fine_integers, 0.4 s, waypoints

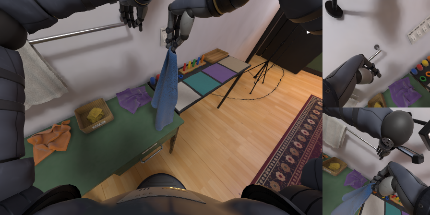R 476 -30 1317, 17 27 -95, 75 59 30, 0, tips 14 35 124, 21 50 126, 4 47 126, -13 47 122, -28 49 109. L 626 86 1318, 30 16 -94, -83 -44 -34, 0, tips 11 -63 114, 20 -43 122, 4 -71 125, -13 -71 122, -28 -73 109. Base. Head 0 52. Camera 125 0 1457, 62 0 -79, 0 -100 0
47598,-2973,131745,13190,27609,4985,0,1405,3508,12390,2091,5043,12567,364,4743,12552,-1271,4715,12177,-2804,4929,10926,62558,8605,131755,-24226,14650,-2562,0,1097,-6307,11421,2042,-4313,12219,380,-7143,12549,-1262,-7130,12155,-2772,-7343,10937,0,0,0,-7,9075

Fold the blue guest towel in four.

47588,-2975,131769,13189,27610,4991,0,1896,6861,10765,1884,2862,11510,542,3777,12022,-1269,4766,12174,-2794,4926,10926,62549,8603,131760,-24226,14650,-2563,0,1936,-7561,10532,1919,-3187,11637,376,-7150,12545,-1253,-7080,12156,-2766,-7363,10937,-1,0,-1,12,9067
